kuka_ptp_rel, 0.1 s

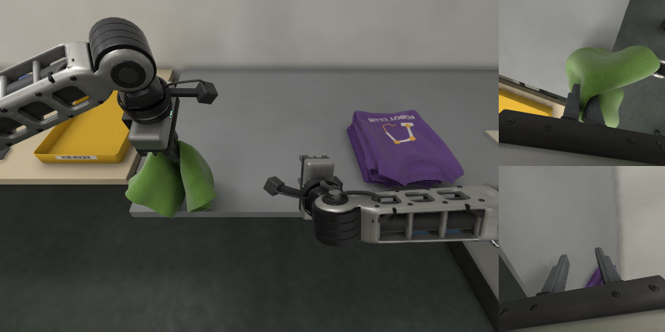R joints 60 41 -100 122 -6 -82 8, 466 -122 891, 86 0 -50, 50 1 86, 43. L joints 69 40 -66 114 65 -100 -24, 445 144 976, 25 0 -97, -97 0 -25, 9. Torso joints 432. Base. Head 0 49. Camera 118 0 1302, 66 0 -75, 0 -100 0

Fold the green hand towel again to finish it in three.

L: GRIP(1.1)
